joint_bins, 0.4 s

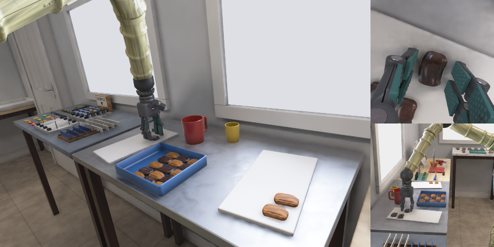R joints 119 -2 33 88 -43 -42 -35, 770 84 38, 1 1 -100, -100 3 -1, 50. Torso joints 711. Base. Camera 193 -710 391, 67 68 -32, 68 -73 -12

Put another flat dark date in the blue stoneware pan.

126 127 127 127 128 128 128 78 128 128 128 128
